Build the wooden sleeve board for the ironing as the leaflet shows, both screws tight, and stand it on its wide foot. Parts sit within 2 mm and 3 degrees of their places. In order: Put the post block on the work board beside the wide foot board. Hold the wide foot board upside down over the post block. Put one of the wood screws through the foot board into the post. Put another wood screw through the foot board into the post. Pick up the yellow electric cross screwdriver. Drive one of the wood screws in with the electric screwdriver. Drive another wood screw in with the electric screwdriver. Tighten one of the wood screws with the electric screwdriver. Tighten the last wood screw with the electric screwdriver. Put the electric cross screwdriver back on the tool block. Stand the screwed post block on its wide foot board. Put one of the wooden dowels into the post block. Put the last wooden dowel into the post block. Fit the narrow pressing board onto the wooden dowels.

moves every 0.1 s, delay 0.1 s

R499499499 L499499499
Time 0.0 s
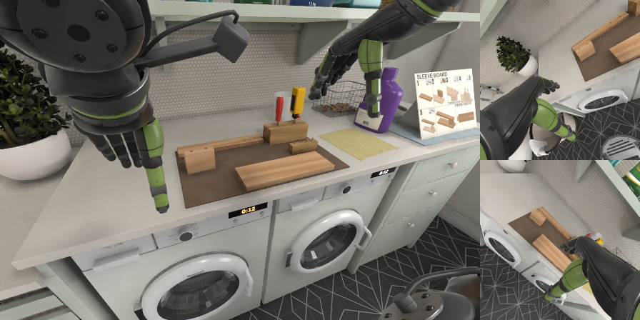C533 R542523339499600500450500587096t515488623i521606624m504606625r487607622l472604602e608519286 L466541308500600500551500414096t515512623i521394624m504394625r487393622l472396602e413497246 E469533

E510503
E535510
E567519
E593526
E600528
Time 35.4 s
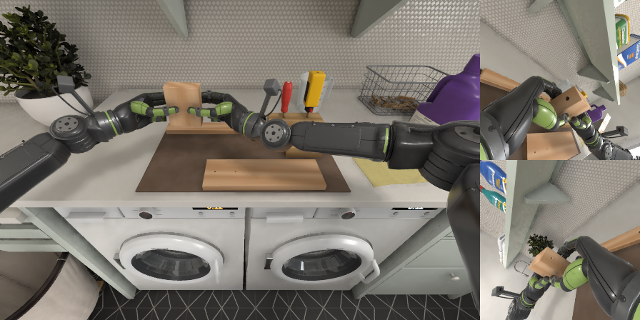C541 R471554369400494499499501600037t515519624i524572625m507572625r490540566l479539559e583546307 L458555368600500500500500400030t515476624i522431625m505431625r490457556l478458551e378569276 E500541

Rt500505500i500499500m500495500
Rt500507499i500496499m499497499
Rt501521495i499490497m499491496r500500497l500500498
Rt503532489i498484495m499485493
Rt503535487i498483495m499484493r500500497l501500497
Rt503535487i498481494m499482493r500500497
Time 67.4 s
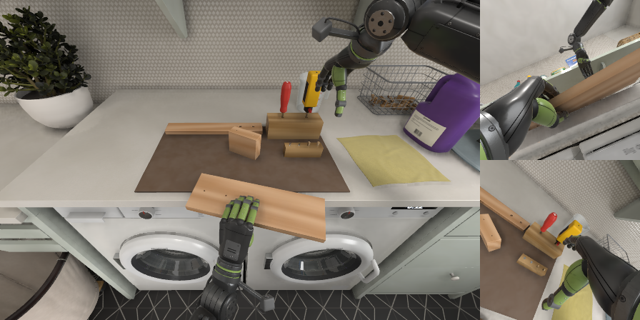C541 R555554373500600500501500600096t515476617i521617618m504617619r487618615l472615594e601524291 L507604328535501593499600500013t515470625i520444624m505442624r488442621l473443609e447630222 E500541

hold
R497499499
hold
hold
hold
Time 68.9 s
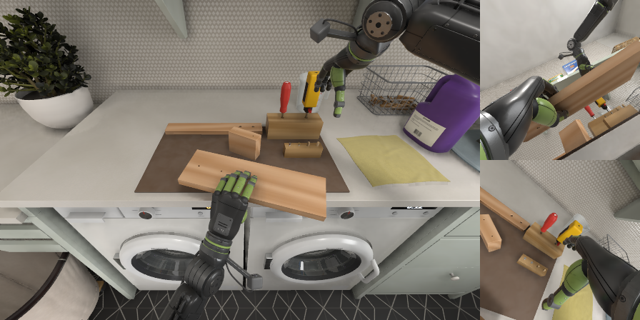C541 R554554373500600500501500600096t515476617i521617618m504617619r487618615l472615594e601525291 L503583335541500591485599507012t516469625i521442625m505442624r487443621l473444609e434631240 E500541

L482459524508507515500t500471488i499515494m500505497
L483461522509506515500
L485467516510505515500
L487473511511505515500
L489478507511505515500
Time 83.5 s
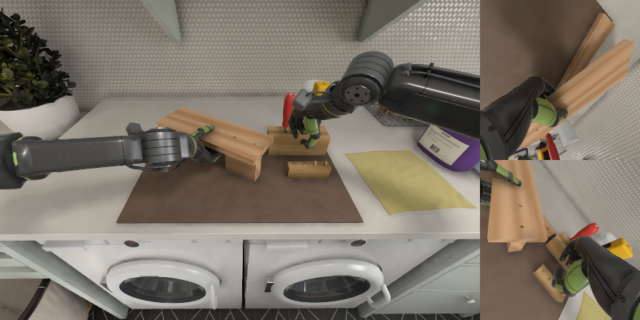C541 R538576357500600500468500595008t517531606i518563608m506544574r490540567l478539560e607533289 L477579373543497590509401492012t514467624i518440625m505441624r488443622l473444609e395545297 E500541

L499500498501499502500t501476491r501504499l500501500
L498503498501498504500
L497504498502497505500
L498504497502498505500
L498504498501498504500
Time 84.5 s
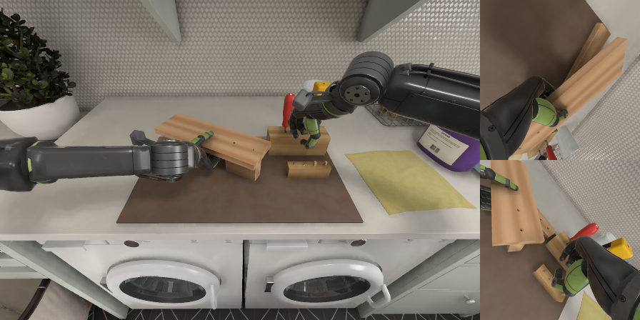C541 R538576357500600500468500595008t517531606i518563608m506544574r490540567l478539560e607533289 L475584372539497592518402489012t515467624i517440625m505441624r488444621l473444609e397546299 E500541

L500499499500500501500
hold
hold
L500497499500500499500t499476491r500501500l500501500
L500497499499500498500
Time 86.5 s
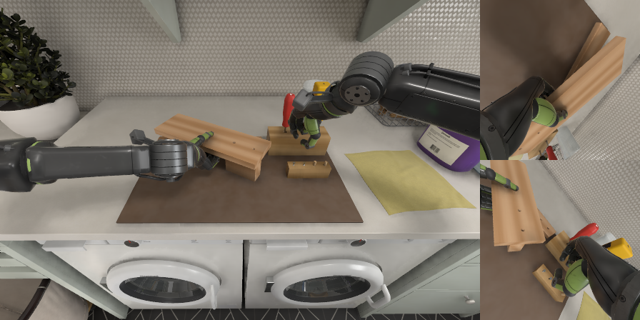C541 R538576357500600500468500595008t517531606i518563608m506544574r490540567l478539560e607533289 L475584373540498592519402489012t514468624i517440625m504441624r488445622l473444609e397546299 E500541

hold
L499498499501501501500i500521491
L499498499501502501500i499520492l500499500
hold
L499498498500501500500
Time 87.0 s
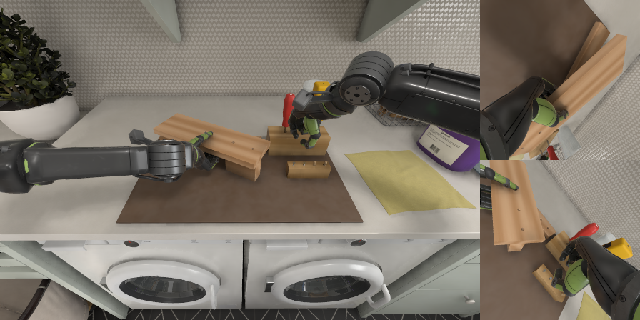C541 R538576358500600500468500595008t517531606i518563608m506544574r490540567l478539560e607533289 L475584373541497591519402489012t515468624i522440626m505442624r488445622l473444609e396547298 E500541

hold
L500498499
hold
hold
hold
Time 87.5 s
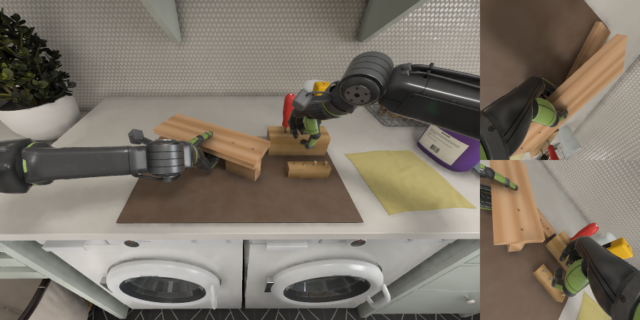C541 R538576357500600500468500595008t517531606i518563608m506544574r490540567l478539560e607533289 L475584373542498591518402489012t515468624i522440626m505442624r488445622l473444609e396546298 E500541

hold
hold
hold
L500497498500501499500
L500496498499501498500
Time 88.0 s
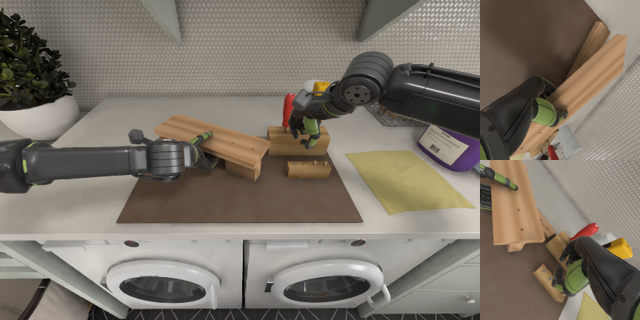C541 R538576357500600500468500595008t517531606i518563608m506544574r490540567l478539560e607533289 L475584373542498591518402489012t515468624i522440626m505442624r488445622l473444609e396546298 E500541

L499496499499500498500
L500497499499500498500
hold
hold
hold
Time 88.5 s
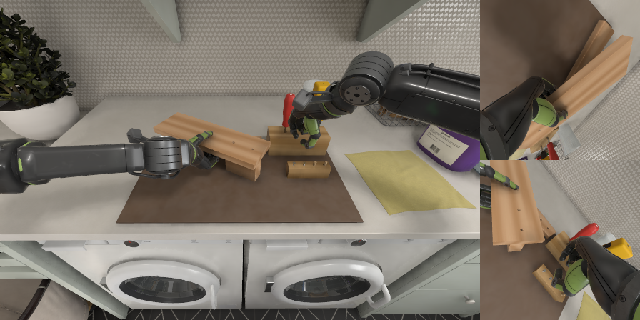C541 R538576357500600500468500595008t517531606i518563608m506544574r490540567l478539560e607533289 L475583372542498591514401491012t514468624i522440626m505441624r488444622l473444609e395546297 E500541

hold
hold
L500497499
hold
L500496499
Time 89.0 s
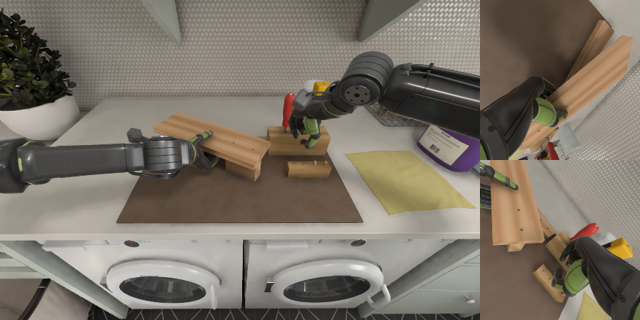C541 R538576357500600500468500595008t517531606i518563608m506544574r490540567l478539560e607533289 L475583373542498591514401491012t514468624i522440626m505441624r488444622l473444609e395546297 E500541

hold
L500497498
L500497498500501499500t500476491i498521491l500501500
hold
L500498499501501500500
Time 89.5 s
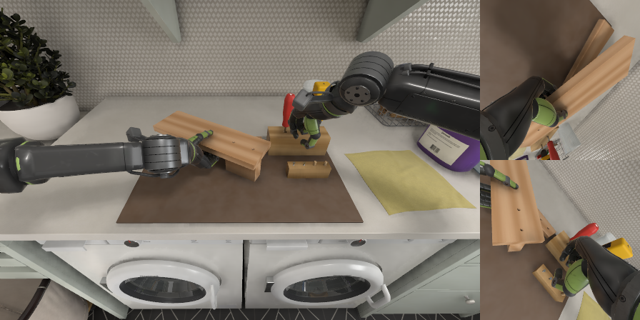C541 R538576357500600500468500595008t517531606i518563608m506544574r490540567l478539560e607533289 L475582372543498590513401492012t513468624i520440625m505441624r488443622l473444609e394546297 E500541

hold
L500499498500501501500
hold
L500499498501500501500
L500500499502500502500
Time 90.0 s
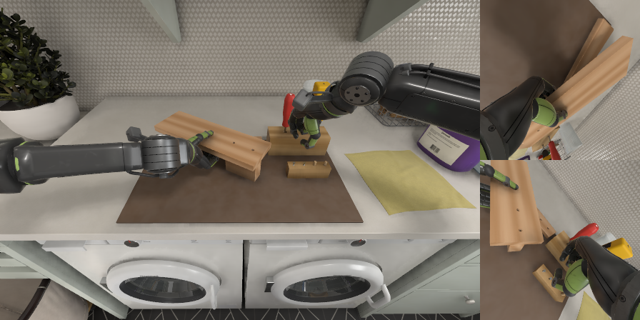C541 R538576357500600500468500595008t517531606i518563608m506544574r490540567l478539560e607533289 L475583372544498590514401491012t513468624i519440625m505441624r488443622l473444609e394546297 E500541

hold
L500500499501500502500
L500500498501500502500t502476492m499505498l500499500
L500500498
L500499499501500501500
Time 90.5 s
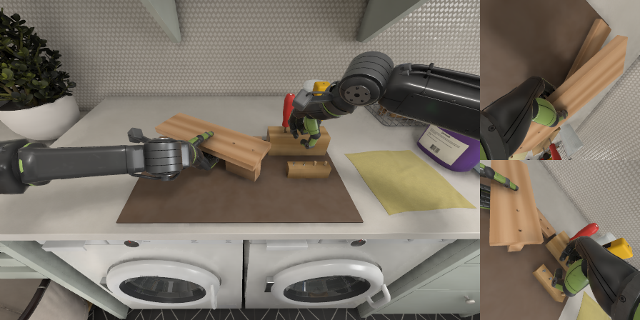C541 R538576357500600500468500595008t517531606i518563608m506544574r490540567l478539560e607533289 L475584372544498590517402489012t514468625i519440625m504442624r488445622l473444609e395547297 E500541

hold
hold
hold
hold
hold
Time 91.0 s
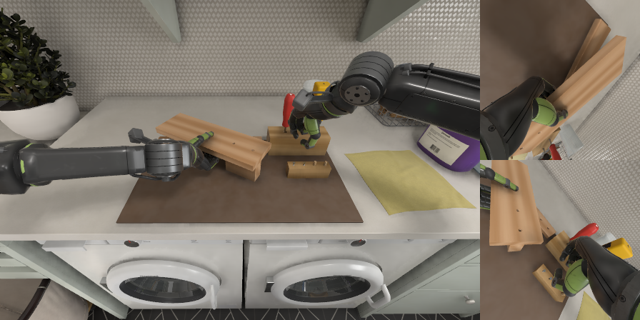C541 R538576357500600500468500595008t517531606i518563608m506544574r490540567l478539560e607533289 L475584372544498590518402489012t514468625i519440625m503442624r488445622l473444609e395547298 E500541

R500504499
R500510499
R500519499 Lt500476491r500502499l500501500
R500526499
R500528499
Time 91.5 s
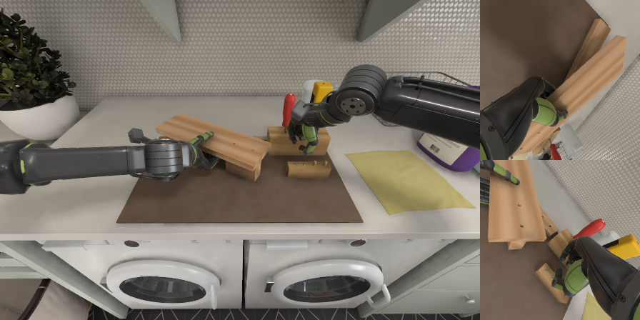C541 R538582358500600500468500595008t517531606i518563608m506544574r490540567l478539560e608536289 L475584372544498590518402489012t514468625i519440625m503442624r488445622l473444609e395547298 E500541

R500527498
R500521498
R500514499e498502502
R500507499e499500501 Le500497500
R500503499
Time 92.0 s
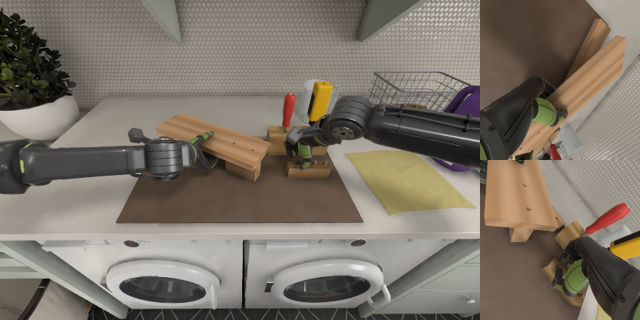C541 R538594358500600500468500595008t517531606i518563608m506544574r490540567l478539560e608540290 L475584372544498590518402489012t514468625i519440625m503442624r488445622l473444609e395547298 E500541

R500501498 L500498498
hold
hold
hold
hold
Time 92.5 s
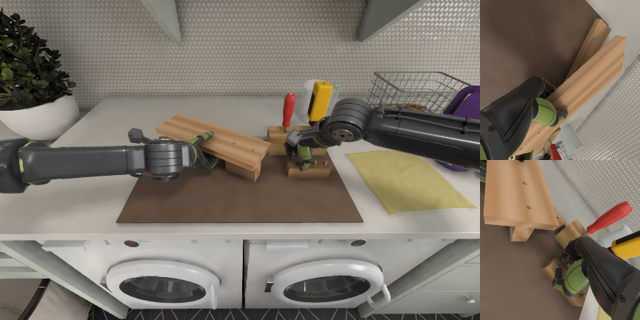C541 R538595358500600500469500595008t517531606i518563608m506544574r490540567l478539560e608541290 L475584372544498590518402489012t514468625i519440625m503442624r488445622l473444609e395546298 E500541

hold
R499499499
hold
hold
hold
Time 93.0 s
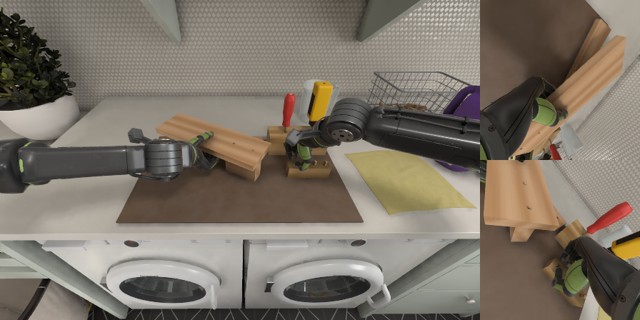C541 R538595358500600500469500595008t517531606i518563608m506544574r490540567l478539560e608541290 L475584372544498590518402489012t514468625i519440625m503442624r488445622l473444609e395546298 E500541

hold
hold
R500500499 Lt499476491m501504499r500501500
R500501499
R500501499
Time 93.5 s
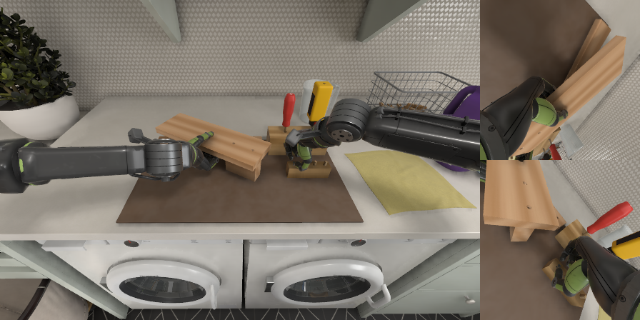C541 R538595358500600500469500595008t517531606i518563608m506544574r490540567l478539560e608541290 L475584372544498590518402489012t514468625i519440625m504442625r487444622l473444609e395546298 E500541

hold
hold
Rt500505501i500495500
hold
Rt500504500i500495500
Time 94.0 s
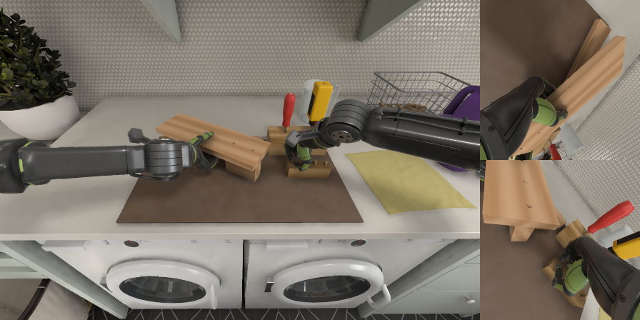C541 R538595358500600500469500595003t517534607i518560608m506544574r490540567l478539560e608541290 L475584372544498590518402489012t514468625i519440625m504441625r487444622l473444609e395546298 E500541

Ri501494500
Rt501501500
Rt501501500i501494499
Rt500502500i500495499
Rt500500499i500498499m500500499r500500499l501500499
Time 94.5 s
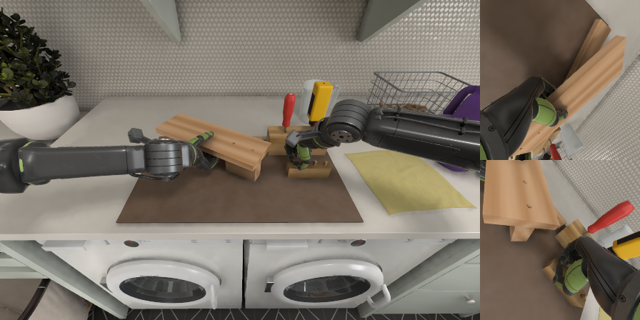C541 R538595358500600500469500595000t518535607i519554608m506544574r490540567l478539560e608541290 L475584372544498590518402489012t514468625i519440625m504441625r487444622l473444609e395546298 E500541

Rm500500498r500500497l501500498
Ri500500499m500500497l500500497
Rt500501499i500498499r500500497
Rm500500498r500501498
hold
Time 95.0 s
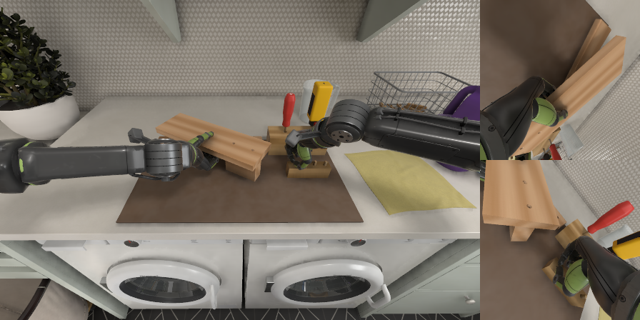C541 R538595358500600500469500595000t518536606i519553607m506544571r490540563l478539557e608541290 L475584372544498590518402489012t514468625i519440625m504441625r487444622l473444609e395546298 E500541

Rm500500499
hold
hold
hold
hold
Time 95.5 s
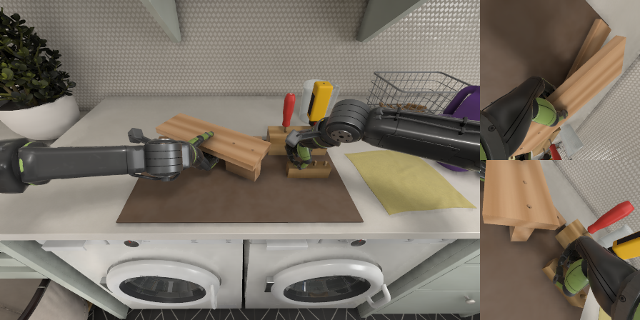C541 R538595358500600500469500595000t518536606i519552607m506544570r490541562l478539557e608541290 L475584372544498590518402489012t514468625i519440625m504441625r487444622l473444609e395546298 E500541

R500498498
R500496498
R500494499
R500491499
R500488499
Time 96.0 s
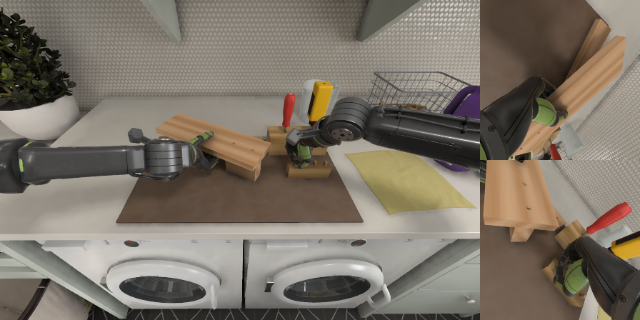C541 R538594358500600500469500595000t518535606i519552607m506544570r490541562l478539557e608541290 L475584372544498590518402489012t514468625i519440625m504441625r487444622l473444609e395546298 E500541

R500486499
R500484499
R500482499
R500476499
R500469499
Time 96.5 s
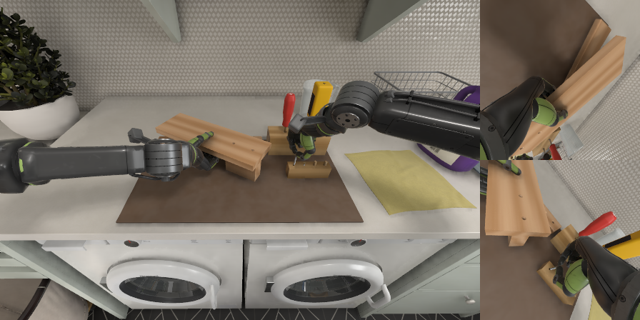C541 R538586358500600500469500595000t518535606i519552607m506544570r490541562l478539557e608538289 L475584372544498590518402489012t514468625i519440625m504441625r487444622l473444609e395546298 E500541

R498460498e494481500
R495455499
R485461501
R473472503
R460484505
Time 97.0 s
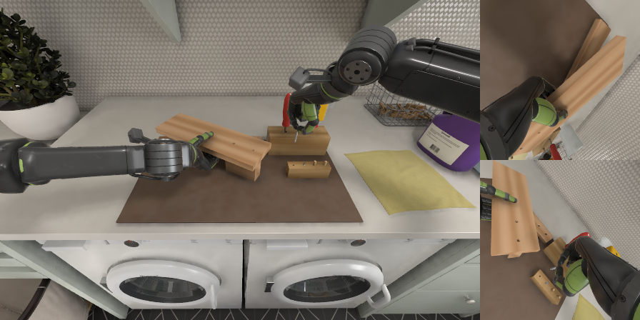C541 R533566359500600500468500595000t518535606i519552607m506544570r490541562l478539557e604529290 L475584372544498590518402489012t514468625i519440625m504441625r487444622l473444609e395546298 E500541

R451493507
R446498507e456490523
R446498507e454490520
R451500506
R458503505
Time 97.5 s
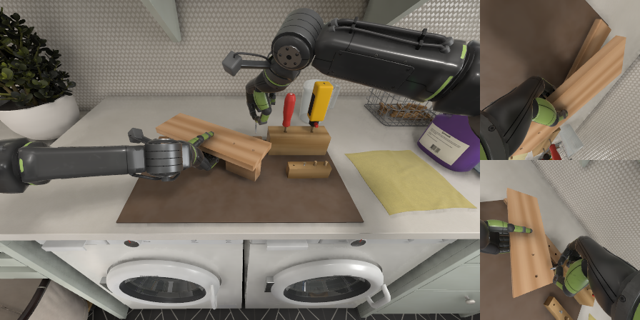C542 R507563363500600499468501595000t518535606i519552607m506544570r490541562l478539557e584523301 L475584372544498590518402489012t514468625i519440625m504442625r487445622l473444609e395546298 E500541

R472507503
R485510501
R495510500 Lt499475490i501521491m500505497r499500500
R500507499
hold
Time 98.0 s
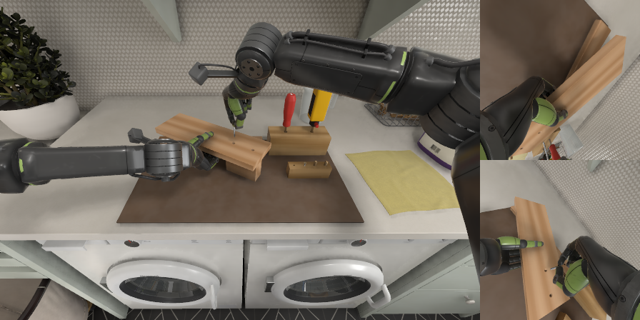C542 R495568365500600500468500595000t518535606i519552607m506544570r490541562l478539557e571525306 L475584372544498590518402489012t514468625i520439626m504442624r487444622l473444609e395546297 E500541

Li500520492
hold
hold
Li497519492m500504498
Lt497476491m500504499r501503499
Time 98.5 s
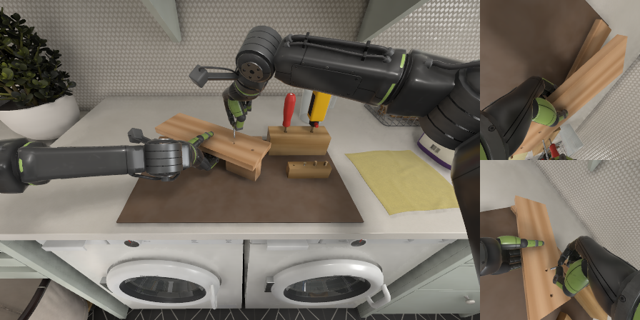C541 R495568365500600500468500595000t518535606i519552607m506544570r490541562l478539557e572525306 L475584372544498590517402489012t515467625i523439626m503442624r486444622l473444609e395546298 E500541

R502499499 Li497520492
Lt498477491i499522491
hold
hold
R501500498 Li497520492m501504498r501501499
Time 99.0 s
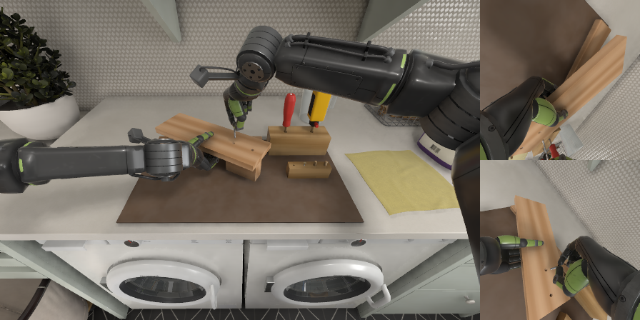C541 R496568365500600500468500595000t518535606i519552607m506544570r490541562l478539557e572525306 L475584372544498590518402489013t514468625i524439626m503442624r487445622l473444609e395546297 E500541

R500501498
R499503498
R499504497 Li497521491r500504498
R499504497
R500504498
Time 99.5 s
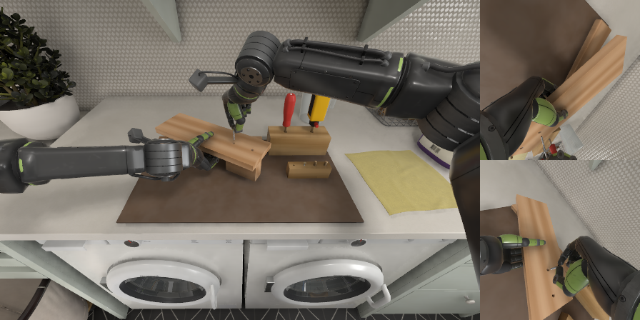C541 R495570365500600500468500595000t518535606i519552607m506544570r490541562l478539557e572526307 L475584372544498590517402489013t514468625i523439626m504442624r487445621l473444609e395546297 E500541

R500503498
Lt499476491r501502499
hold
hold
hold
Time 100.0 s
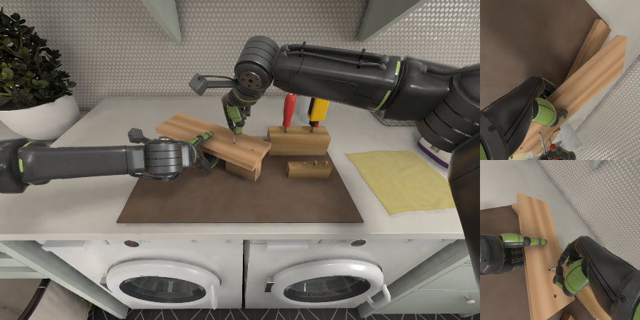C541 R495572365500600500468500595000t518535606i519552607m506544570r490541562l478539557e572527307 L475584372544498590517402489013t515468625i524439626m504442624r488445621l473444609e395546297 E500541

hold
hold
hold
hold
hold
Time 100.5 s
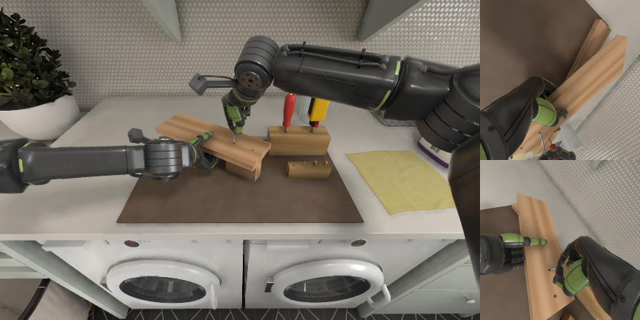C541 R495572365500600500468500595000t518535606i519552607m506544570r490541562l478539557e572527307 L475584372544498590517402489013t515468625i524439626m504442624r488445621l473444609e395546297 E500541

hold
hold
Lt499476491i496522490r500501500
hold
hold
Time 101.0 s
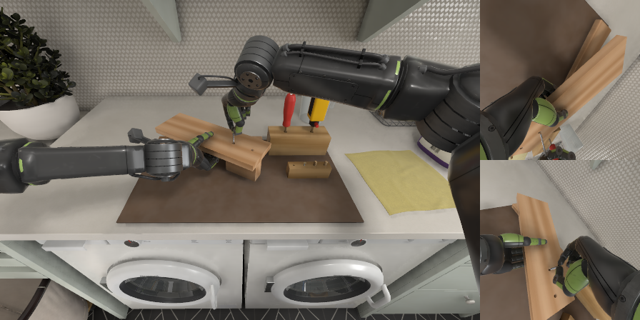C541 R495572365500600500468500595000t518535606i519552607m506544570r490541562l478539557e572527307 L475584372544498590518402489012t514468625i519439625m504442624r488445622l473444609e395546297 E500541

R501500498 Li502523490r500503499
R501501498
R501503499
R501504499 Lt498474490i494517493r500501500
R501505499 Lr500499500
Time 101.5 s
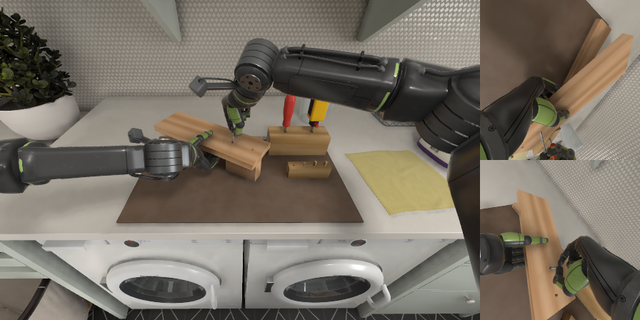C541 R495573365500600500468500595000t518535606i519552607m506544570r490541562l478539557e572528307 L475583372544498590517402489013t517470625i528441625m504444623r487446621l473444609e395546298 E500541

R501505499e499500500 Li492518492
R501505499 Li495521491
R501504498 Lt498476491i496523490r500502499
R501504498
R502503499
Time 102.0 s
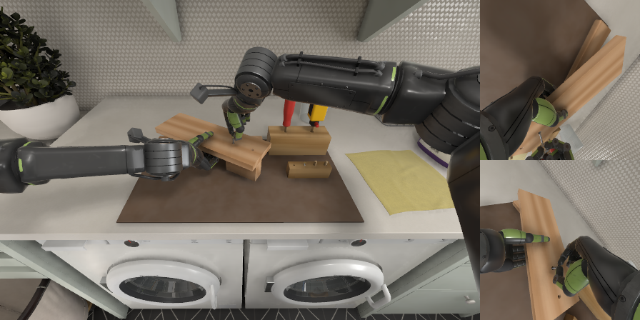C542 R495576365500600500468500595000t517535606i519552607m506544570r490541562l478539557e572528307 L475583372544498590518402489012t514468624i517440625m504442624r487445622l473444609e395546297 E500541

Li504523490m501505498
Ri500499500
Rt500501500i500499500
Rt500499500i500501500
Rt500496501i500503500
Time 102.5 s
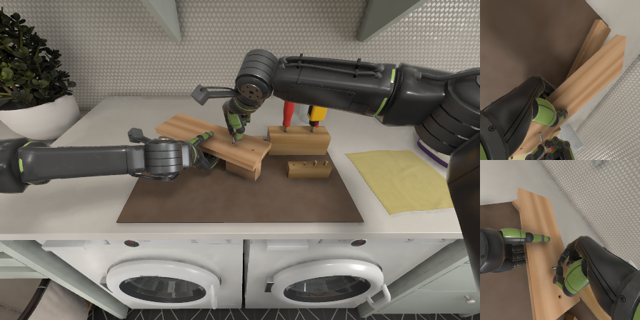C541 R495576365500600500468500595000t517535606i519552608m506544570r490541562l478539557e572528307 L475583372544498590518402489012t514468624i518440625m504442624r487445621l473444609e395546298 E500541

Rt500494501i499506500
Rt500492501i498512500m500500502r500500502l500500501
Rt500498500i499509500l500500502
Rt500501500i499505500m500500502 Lm500505498r500501500
Rt500503500m500500502r500500502
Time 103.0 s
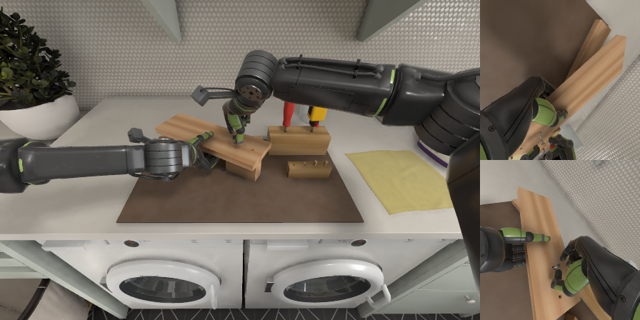C542 R495577365500600500468500595009t517529606i518564607m506544572r490541564l478539558e572528307 L475583372544498590518402489012t514468624i518440625m504442624r487445622l473444609e395546297 E500541

Rm500500502l501500501
hold
hold
R500495498r500499501
R500491498
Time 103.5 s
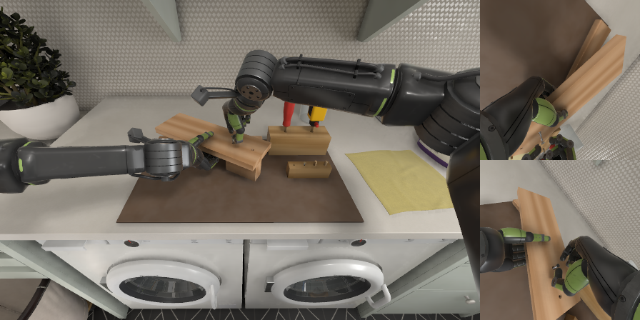C542 R495576365500600500468500595008t517531607i518564607m506543574r490541566l479539559e572528307 L475583372544498590518402489012t514468624i518440625m504442624r487445622l473444609e395546297 E500541

R501485499
R501481499
R501483498
R501489498
hold
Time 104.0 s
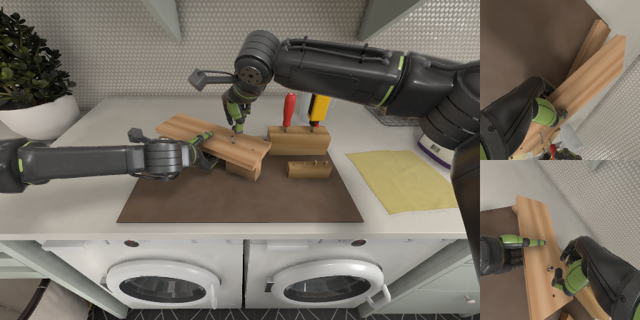C541 R495569365500600500468500595008t517531606i518564607m506543574r490540566l479539559e572525307 L475583372544498590518402489012t514468624i518440625m504442624r487445622l473444609e395546297 E500541

hold
hold
hold
Li502522490r501500500
hold
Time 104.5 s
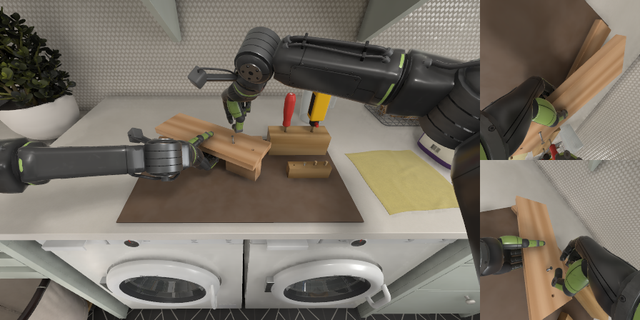C542 R495569365500600500468500595008t517531606i518564607m506543574r490540566l479539559e571525306 L475583372544498590518402489012t514468624i519440625m504442624r487445622l473444609e395546297 E500541

R503499498 Li499521491
R508500498 Lt497474490i492514494m500502499r500504498
R518501497 Li492516494
R531503495 Lt499476491i496521491m500504498
R543504493e536503488 Lt500477492i498523490
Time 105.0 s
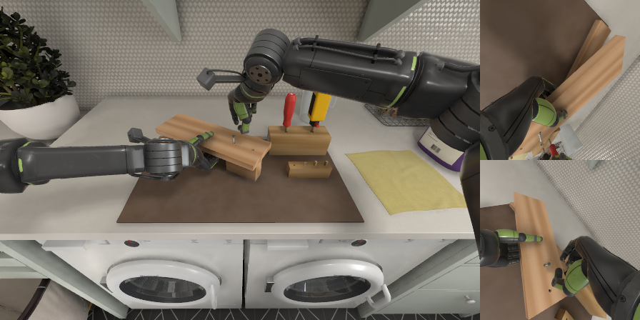C542 R500569364500600500468500595008t517531606i518564607m506543574r490540566l479539559e575526306 L475584372544498590517402489013t513468624i521439626m504441624r487445621l473444609e395546297 E500541

R551505491
R553505491
R553506491
R552506492e538509476
R550509492
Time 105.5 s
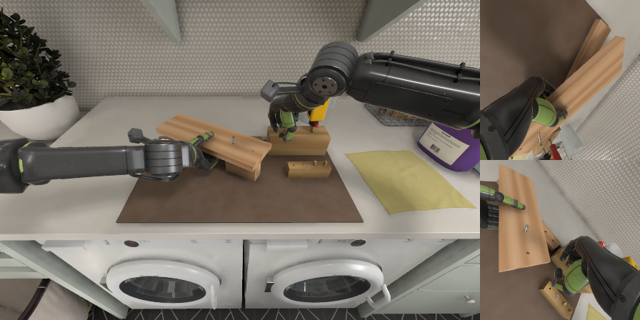C541 R527573360499600500468499595008t517531606i518564607m506543574r490540566l479539559e597530296 L475584372544498590518402489013t513468624i518440625m504442624r487445621l473444609e395546298 E500541

R544513493
R532520494
R520522496
R508519498
R501513498
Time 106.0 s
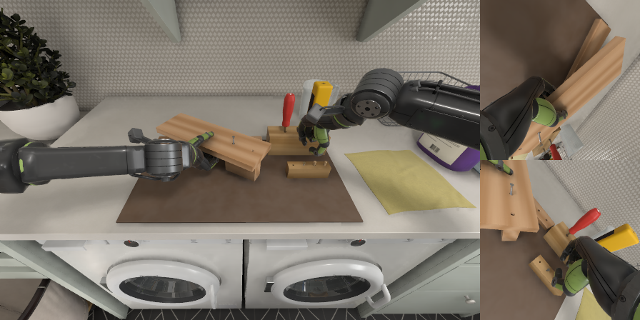C541 R545583358500600500468500595008t517531606i518564607m506543574r490540566l479539559e611537285 L475584372544498590518402489013t513468624i518440625m504442624r487445621l473444609e395546298 E500541

hold
R499500499
hold
hold
hold
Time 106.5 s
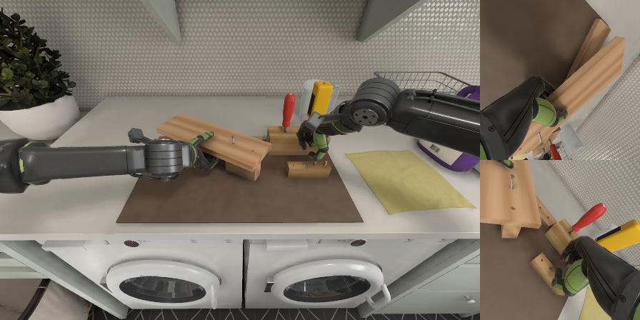C541 R545586358500600500468500595008t517531606i518564607m506543574r490540566l479539559e612539285 L475584372544498590518402489013t513468624i518440625m504442624r487445621l473444609e395546298 E500541

hold
hold
R499498499
hold
R499499498
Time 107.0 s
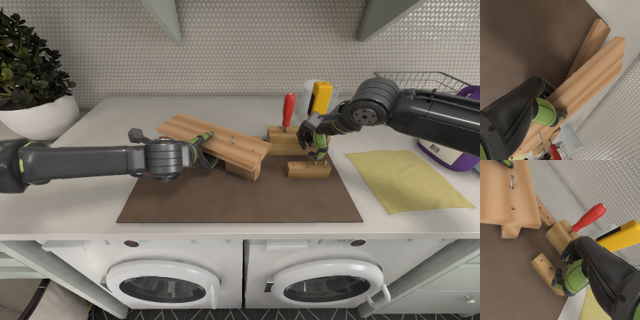C541 R545585358500600500468500595008t517531606i518564607m506543574r490540566l479539559e612538285 L475584372544498590518402489013t513468624i518440625m504442624r487445621l473444609e395546298 E500541

R499499498
hold
R500501499
R500505499 Lt500476491r501502499
R500510498
